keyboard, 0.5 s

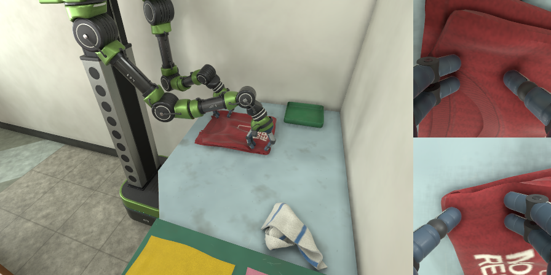R 192 646 780, 0 100 0, -89 0 47, 40, tips 0 -29 146, 12 29 146, -12 28 147. L 49 649 1061, 4 100 -1, 97 -4 -24, 40, tips 0 29 146, 12 -28 146, -12 -28 146. Base. Camera 676, -4 60 80, 100 6 0

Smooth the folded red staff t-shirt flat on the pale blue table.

R> f4 x1 thumb 0 0 -1 index 0 -1 0 middle 0 -1 0 L> f5 s1 x1 thumb 0 -1 -1 index 0 1 0
